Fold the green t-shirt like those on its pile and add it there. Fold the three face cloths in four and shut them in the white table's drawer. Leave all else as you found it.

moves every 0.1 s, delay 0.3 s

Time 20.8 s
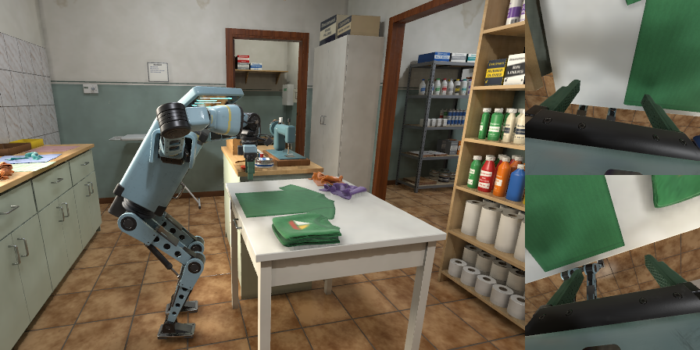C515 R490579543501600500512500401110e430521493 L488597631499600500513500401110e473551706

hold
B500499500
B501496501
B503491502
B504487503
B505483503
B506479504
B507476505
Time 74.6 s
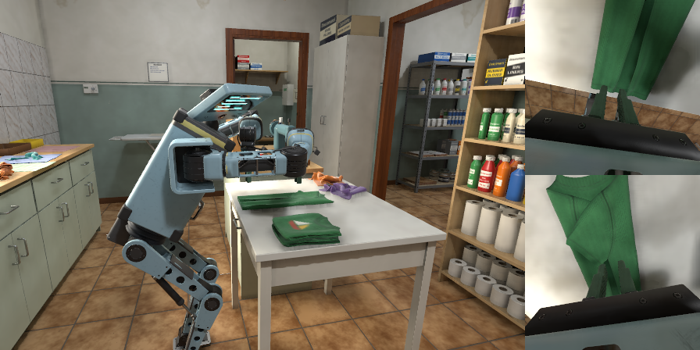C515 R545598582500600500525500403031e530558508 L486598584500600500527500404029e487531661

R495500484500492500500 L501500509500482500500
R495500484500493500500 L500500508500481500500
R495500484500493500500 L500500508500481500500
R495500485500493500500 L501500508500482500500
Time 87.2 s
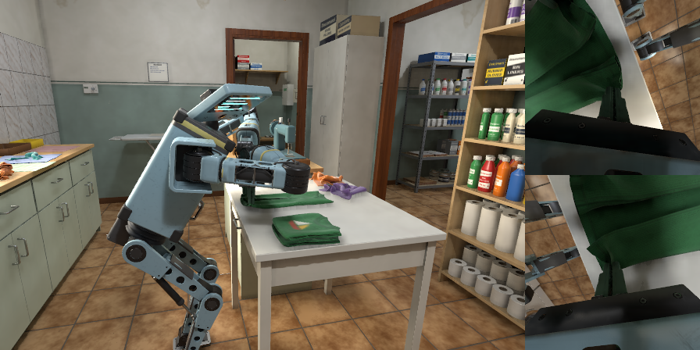C515 R492611558500600501597500523003e530566491 L483612592500600500411500545002e483524662

R517477504 L517477504
R518478505 L518478504
R519480505e499480496 L519479505
R521480505e498474495 L521480505
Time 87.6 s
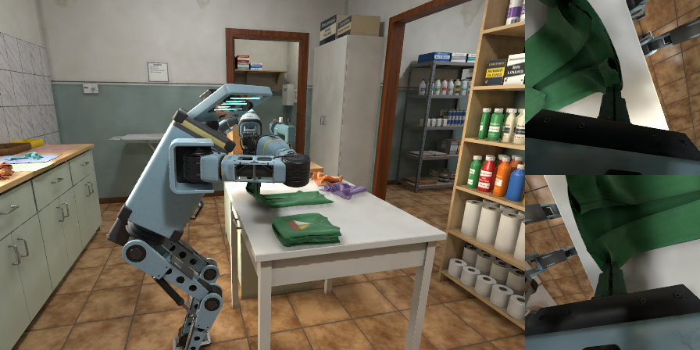C515 R499600559500600500598500522003e530559490 L490601593500600500411500545002e478520665

R522481506e498479497 L522481505e501508506
R522482506 L522482505e503509505
R524484506 L524484506e501503502
R524487506e499491502 L524486506e501501500
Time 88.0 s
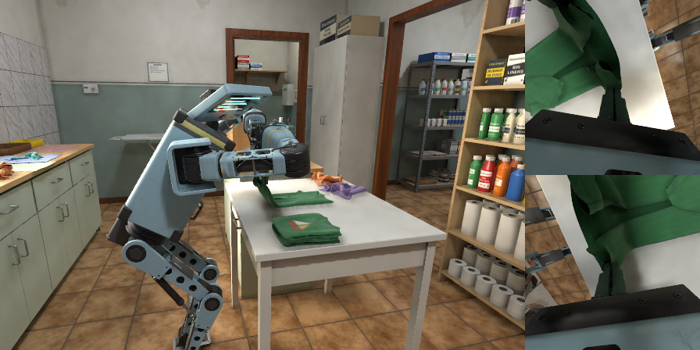C515 R508591561500600500597500522003e529550489 L499592595499600500411500545002e477520668

R525488506500500499500e497483501 L525487506e502500498
R526489506e498486502 L526489505
R527491506e499493503 L526492506
R527493507e500497506 L527493507
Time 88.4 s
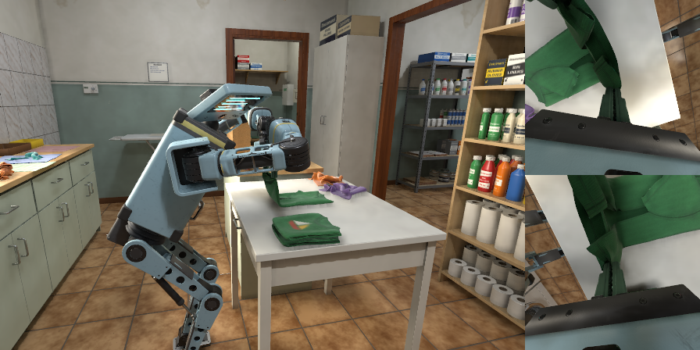C515 R519585564500600500597500522003e528545489 L510586598499600500411499545002e477521668

R524495506e500498506 L524495506
R519495505 L519495504
R511499503 L511499503
hold
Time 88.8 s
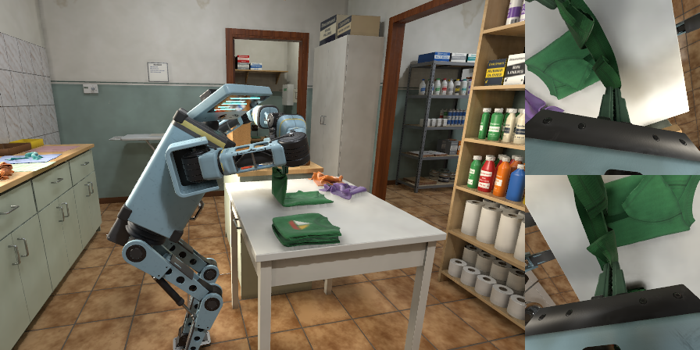C515 R531582567500600500597500522003e528543491 L521582601499600500411499545002e479522666

L501500500
R500500500
hold
hold
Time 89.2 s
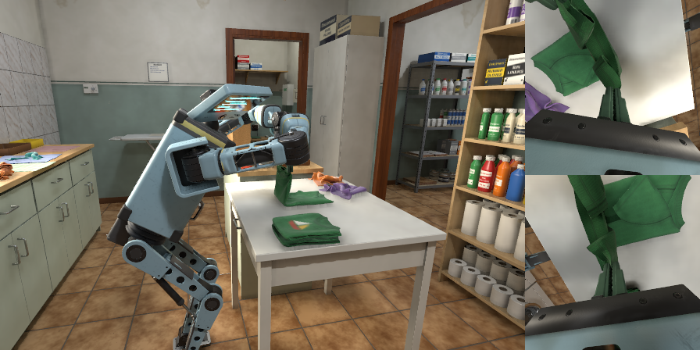C515 R533581567500600500597500522003e528543492 L524582602500600500411500545002e480523665

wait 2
R506501501 L506501501
R514502502 L513502503
R521505504 L521505506
R526507505 L526507507
R527508505 L527509507
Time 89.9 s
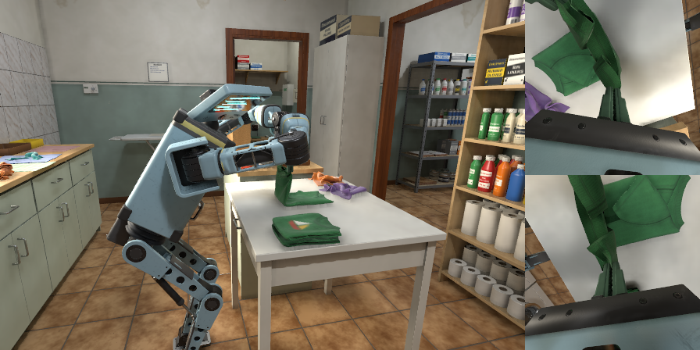C515 R535581568500600500597500522003e528543493 L526582602500600500411500545002e481524664

R526509505 L526510507500500499500
R525511505 L524511506
R524513506 L524512506
R523516506e501506511 L523516505
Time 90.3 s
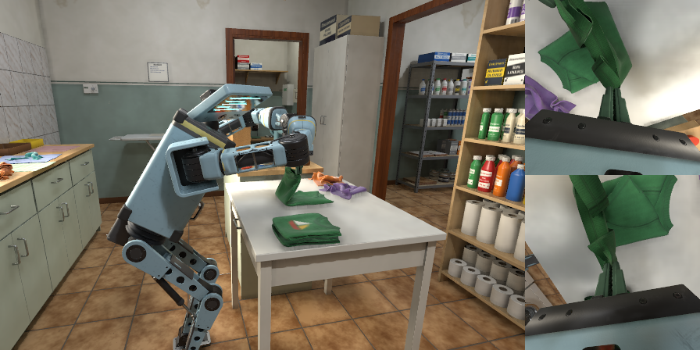C515 R547585570500600500597500522003e529546497 L537586605499600500411499545002e485528661

R521518505e501505511 L522518505
R520520505 L521520505
R520521505 L520522505
R519522505 L519522504
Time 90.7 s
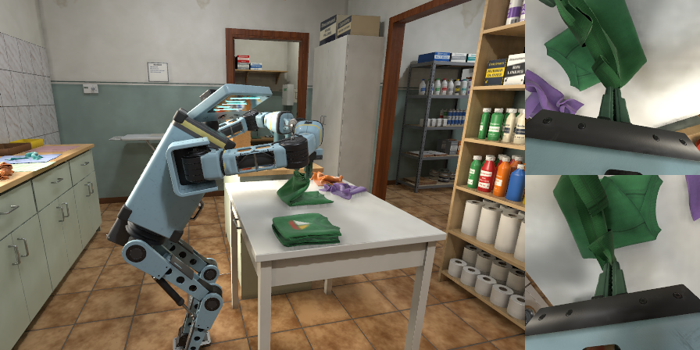C515 R557591572500600500597500522003e530549502 L547592607500600500411500545002e490533657

R519522505 L519521505
R518522505 L518522504
R517522504 L518523504
R517523504 L517523504
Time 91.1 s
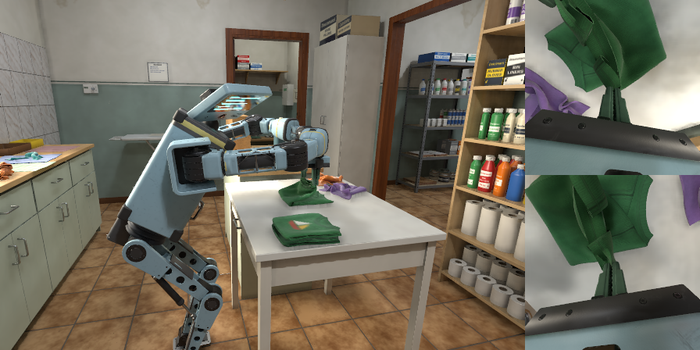C515 R566601574500600500597500522003e530554507 L556601609500600500411500545002e494540653

R516523504501500500500 L516522504
R513518504 L513518503
R510512502 L509513502
R504506501 L505506501
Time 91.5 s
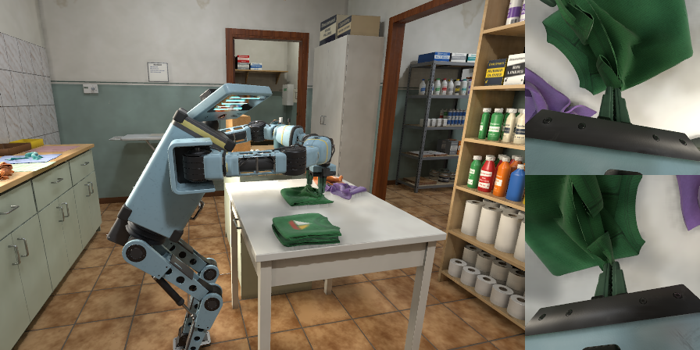C515 R573611576500600500597500522003e529559513 L564612611500600500411500545002e497548648

hold
L500500500
hold
hold
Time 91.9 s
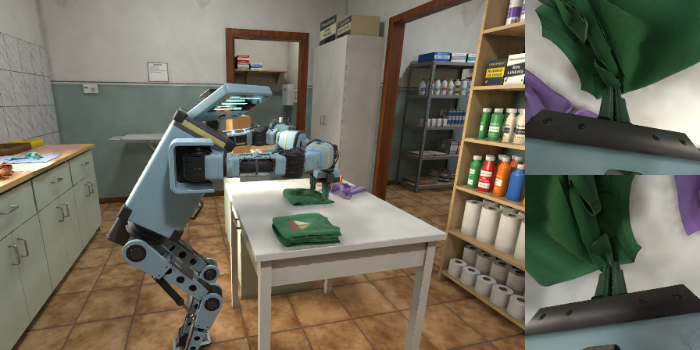C515 R576615576500600500597500522003e529561516 L567616612500600500411500545002e498550645

hold
R499500500 L498500499
R497500500 L496500499
R494500499499499500500 L495500499
R492500499e501496494 L494500498
R493500499 L494500498
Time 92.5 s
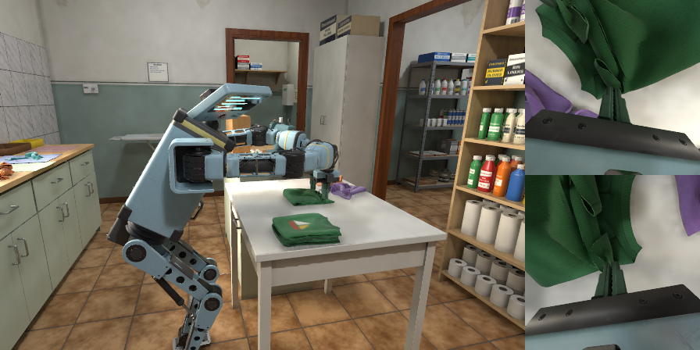C515 R576615576500600500597500522003e529561515 L567616611500600500411500546002e498550646

R496500499 L495500499
R498499500
L500500500
hold
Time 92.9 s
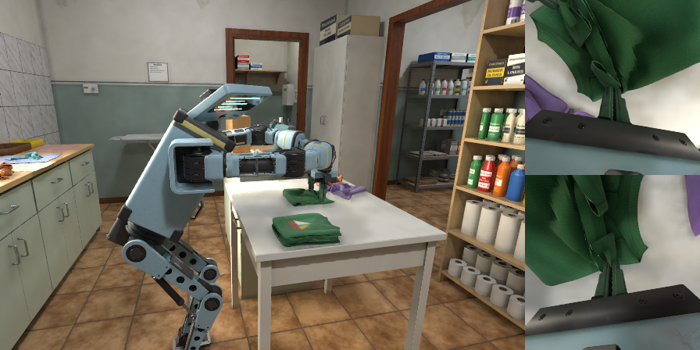C515 R573615576500600500597500523003e529560513 L564616611500600500411500545002e497549649

hold
R500500501500500500517 L500500499500499500518
L501500499
R500501501
R501501501 L501500499
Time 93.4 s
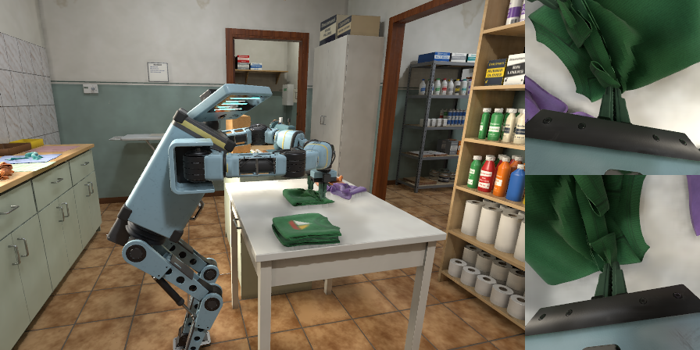C515 R573615576500600500597500523003e529560513 L564616611500600500411500545005e497549648

L501500499
R501500501 L501500499
L501500499
hold
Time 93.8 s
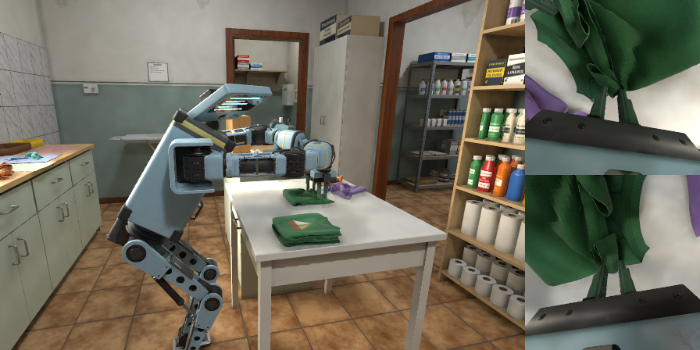C515 R573615577500600500597500523020e529560514 L564616610500600500411500545020e497549648

L501500500
hold
hold
hold
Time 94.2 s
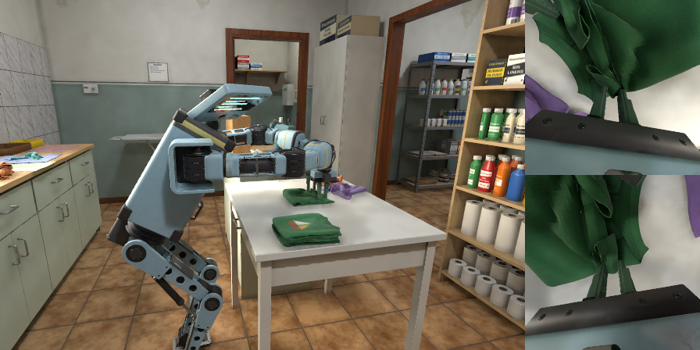C515 R573615577500600500597500523020e529560514 L565616610500600500411500545020e498549647

R505501501501500498500 L504501501500500499500
R510501503501501497500 L510501503500500498500
R516501504501501496500 L516501504501501496500
R520502505502500494500 L520501505501501495500
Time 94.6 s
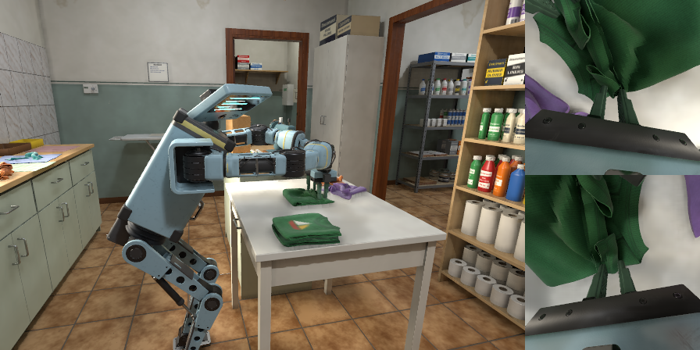C515 R574615577501600500597499523020e529560514 L565616610501600500411501545020e498550647

R523502506502500493500 L523502506502500493500
R525501506502500492500 L524501506502500492500
R520499505502500492500 L520499505502500492500
R513496503502500493500 L513496503502500492500
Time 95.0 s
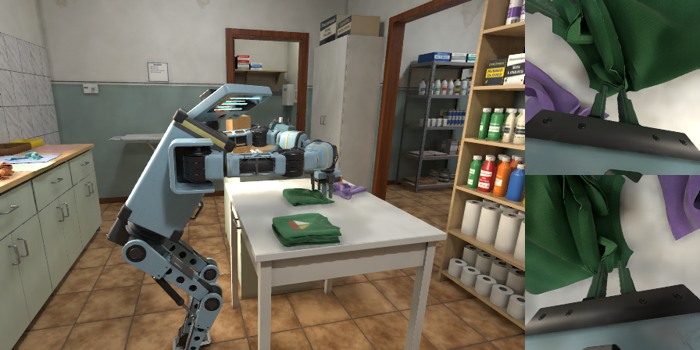C515 R583616579509600502597491522020e528561519 L574617612508600502411506545020e499552643

R507487502502500493500 L507487501501500493500
R503479501501500495500 L503479501501500495500
R501476500501500497500 L501476500501500497500e497483503
R499479500 L499478499e497484500
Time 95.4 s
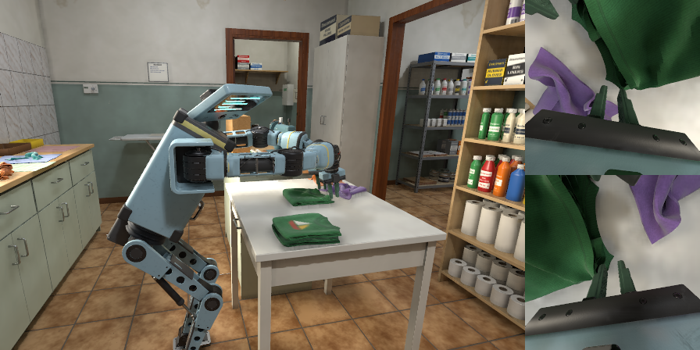C515 R589614581520598505595480522020e528560519 L580615614519598504412515546020e499551642

R497481499500500501500 L496481499500500501500
R493483498499500502500 L493483499499500503500
R489483497499500503500 L489483498499500503500
R486484496499500504500 L486484497499500503500
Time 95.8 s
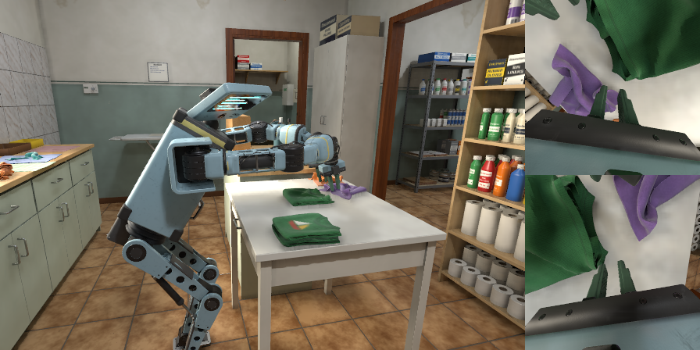C515 R589604580522597506595478522020e528555517 L580605614521598505413517546020e498544643

R483485496499500504500e500488490 L483485495499500504500
R481486496499500503500 L482486495499500504500
R484489495499500503500 L484489496500500503500
R488492497 L488492497500500502500
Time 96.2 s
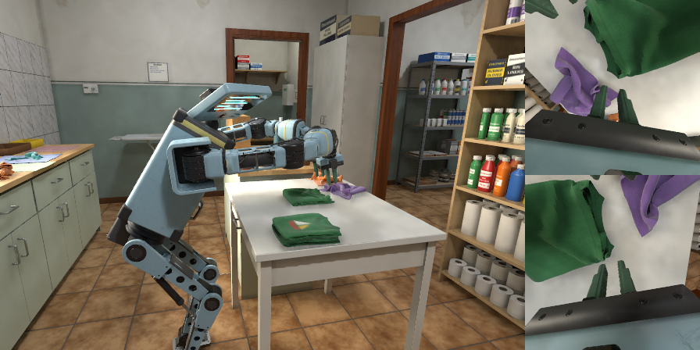C515 R583597579517598505596483522020e529550514 L574598612516599503412513546020e496540646

R494497498 L493497499
hold
hold
hold
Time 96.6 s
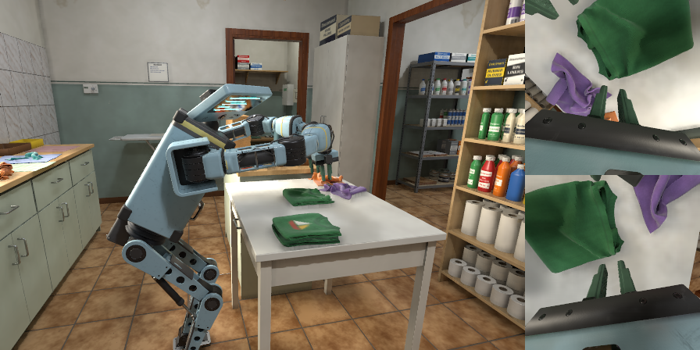C515 R577593578515599504596485522020e529548511 L569594611514599503412511546020e494537649

hold
B499500500
B492502500
B478506499
B463509499
L495497500 B452511499
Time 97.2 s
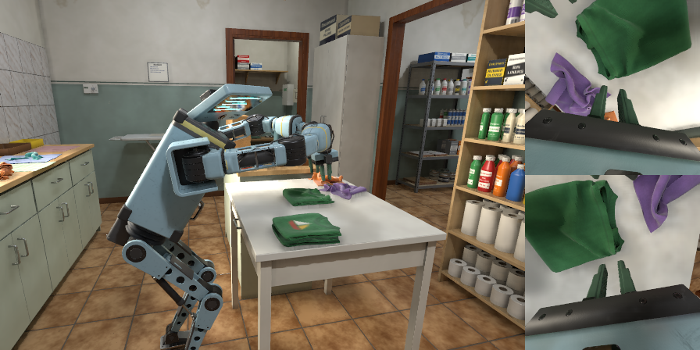C515 R577593578514599504596485522020e528548511 L568594611513599503412510546020e493537649

R496497500 B447513499
B447513499
B452511499
B462509499
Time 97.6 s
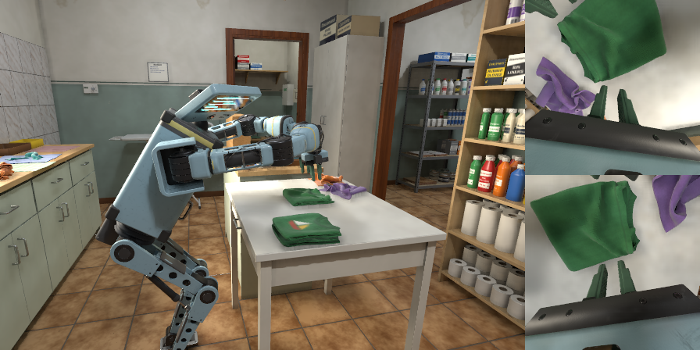C515 R559593577514599504596485522020e508548511 L551594611513599503412510546020e473537649

B475506499
B490502500
hold
hold
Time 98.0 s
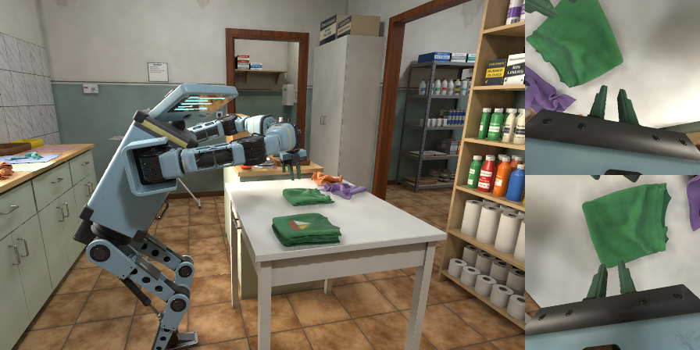C515 R538593577515599504596485522020e489548510 L530594611514599503412511546020e456537649

hold
hold
hold
hold
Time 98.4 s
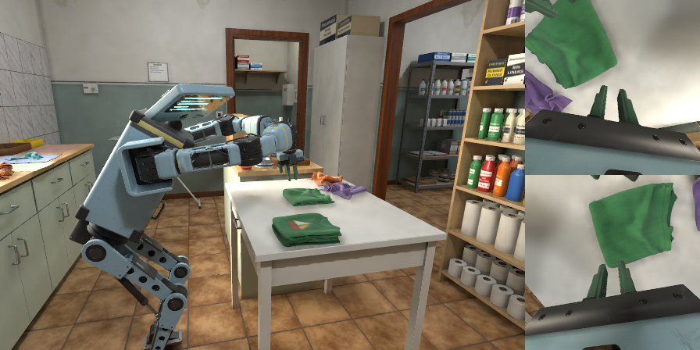C515 R539594577514599504597485522020e490548510 L530595611513599503412510546020e456537649

hold
R499500501501500498532 L491498505500503501500
R497500502501500495500 L481497511500506502500
R495501503501500493500 L471495517500508503500
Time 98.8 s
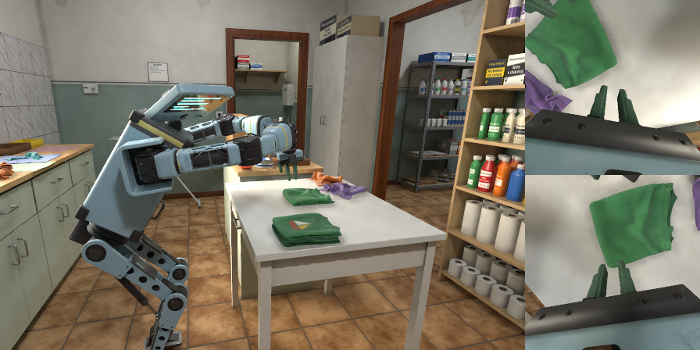C515 R538593577514599504597485522020e489548510 L530594611513599503412510546020e456537649

R494502503502500491500 L463494520500511505500
R494503504503500490500 L459494520500512506500
R494504504502500490500 L458494518499512506500
R493504504502499490500 L458495516499513506500
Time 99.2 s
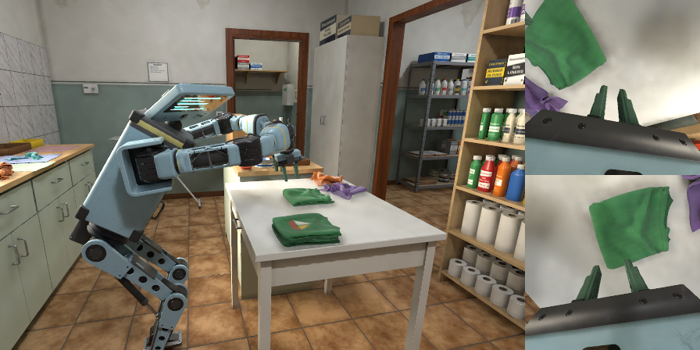C515 R537594578523597505595477521052e490548506 L520593616510599502417507555020e449534661

R493505504502499490500 L457495516500513505500
R493506503503500489500 L457496513500513504500
R492507504503500487500 L456496512500514502500e472496526
R492509504503500486500 L455495511500515501500
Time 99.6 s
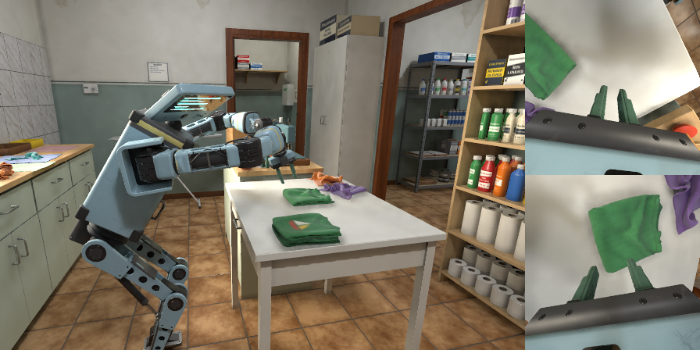C515 R534595580538592509590461521052e490549501 L502590624503600500428502570020e439533675

R491511505504500486500e500501495 L454496510500515501500
R492512504504500486500e500502497 L455497508500515501500
R493513503503500486500e501510500 L457498506500515501500
R494517503503500485500e501513503 L460499503501516501500
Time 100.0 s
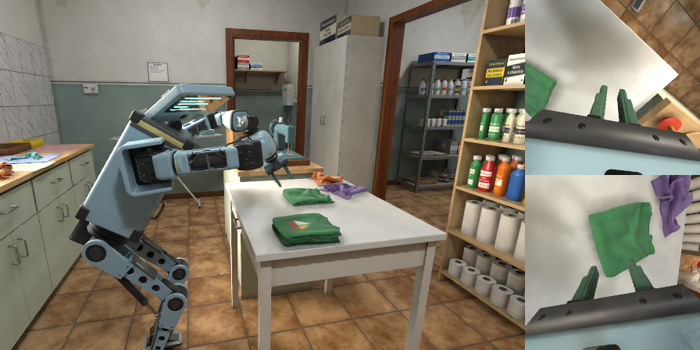C515 R530599582556582513580443519052e490550498 L482588629501600500445500584020e426532686

R495519503504500485500 L464500502501516501500
R496516502504500488500 L473500501500513500500
R497514500502500491500 L482501500500509501500
R499507500501500495500 L491500499500505501500
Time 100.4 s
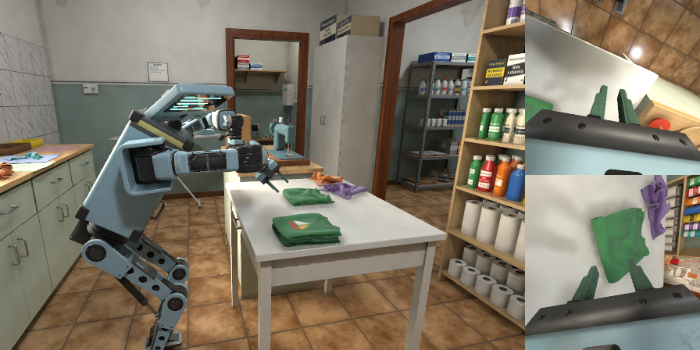C515 R527605583573566517565425515052e491555499 L464587632500600501466500594020e415533694

hold
L500500500
hold
R501500500
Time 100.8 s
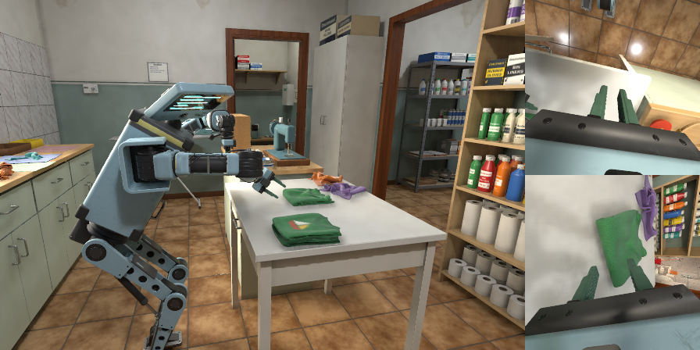C515 R526610584580557519556418513052e491559499 L457587632500600500478500598020e413534695

R502500500
R503501501
R504502501
R505502501
R505502501
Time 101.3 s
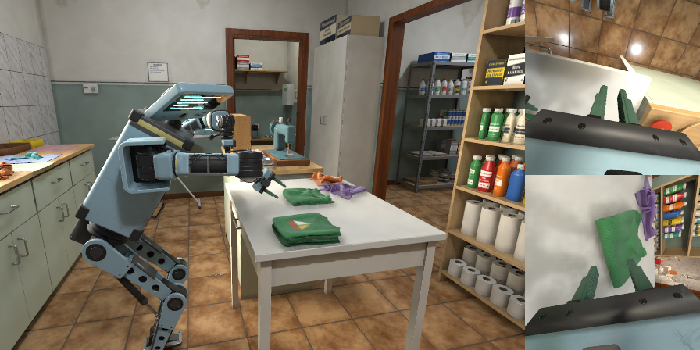C515 R527610584580557519556418513052e491559500 L457587632500600500478500597020e413534695

R504502501
R504503501
R504503501
R503503501
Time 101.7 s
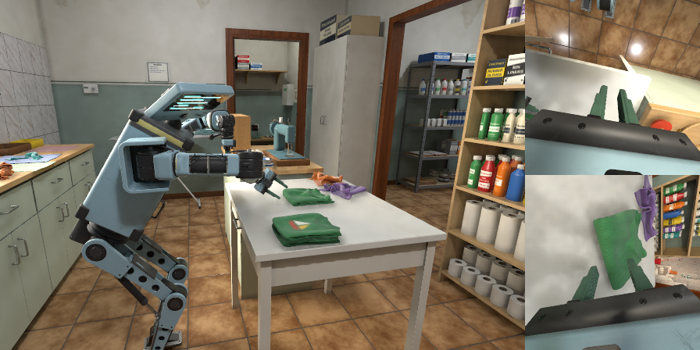C515 R529611584580558518556418513052e491560500 L457587632500600500478500597020e413534695

R503503501
R503504501
R503504501
R502504500
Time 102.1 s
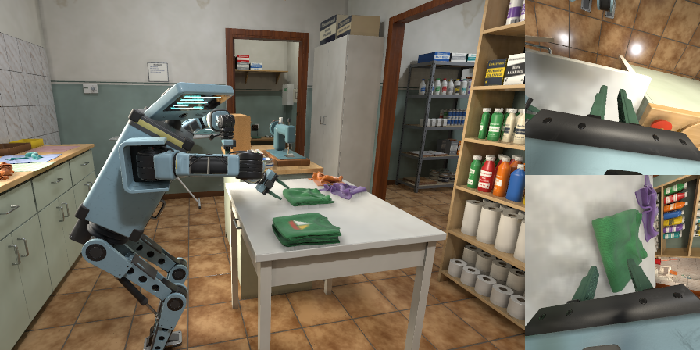C515 R531612585580558518556418513052e491561500 L457587632500600500478500597020e413534695

R502504500
R502504500
R501503500
R500500500
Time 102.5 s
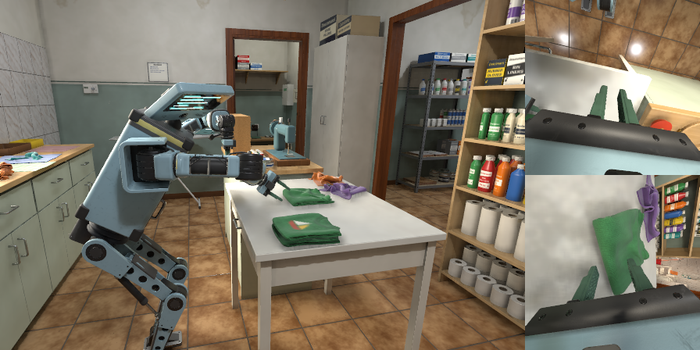C515 R532614585580558518556418513052e491562501 L457587632500600500478500597020e413534695

hold
hold
hold
hold
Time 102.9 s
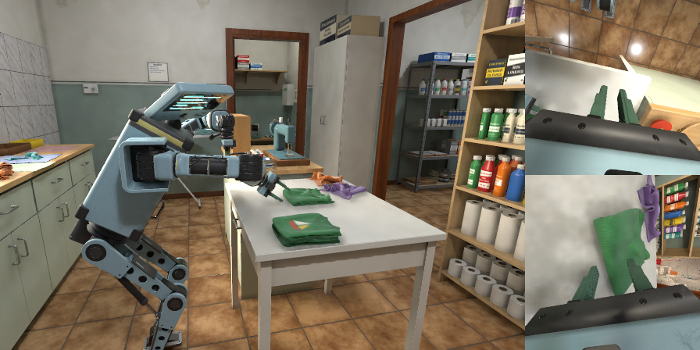C515 R532614585580558518556418513052e491562501 L457587632500600500478500597020e413534695

hold
R501500500
R503499501
R505499502
R505500502
R505500501
R505500502
